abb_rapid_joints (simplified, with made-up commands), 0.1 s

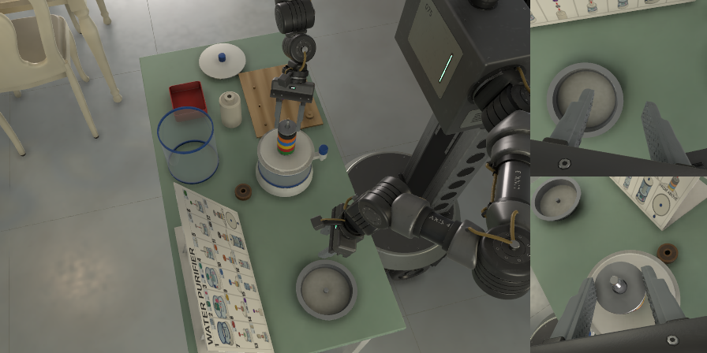R joints 99 23 -107 118 -38 -17 114, 499 9 974, 27 58 -77, 91 -42 0, 47. L joints 109 60 -117 123 -60 -10 127, 497 348 942, 32 -13 -94, -38 -92 0, 50. Torso joints 725. Camera 750 748 2077, -12 -47 -87, -97 25 0
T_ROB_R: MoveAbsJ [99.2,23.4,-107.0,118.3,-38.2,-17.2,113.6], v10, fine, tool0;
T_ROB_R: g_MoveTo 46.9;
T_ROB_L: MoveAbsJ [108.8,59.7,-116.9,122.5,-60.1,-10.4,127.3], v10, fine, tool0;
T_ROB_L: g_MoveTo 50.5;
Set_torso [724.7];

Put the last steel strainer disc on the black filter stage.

T_ROB_R: g_MoveTo 63.9;
